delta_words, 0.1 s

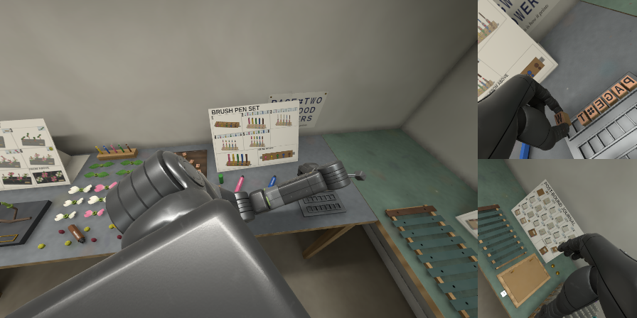R 604 191 -172, 0 100 0, 84 0 55, 96, tips 15 -12 123, 21 106 124, 4 106 125, -13 107 122, -28 104 102. L 285 592 392, -1 100 0, -1 0 -100, 6, tips 15 -31 124, 16 -60 125, 6 -45 63, -10 -43 56, -22 -42 51. Base. Head 57 48. Camera 671, 0 75 66, 100 0 0

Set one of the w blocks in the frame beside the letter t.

R right 0 L right 5 down 16 near 5 ccw 7 close 6t504469487i506531484m500500500r500501500l501501500 B500500500
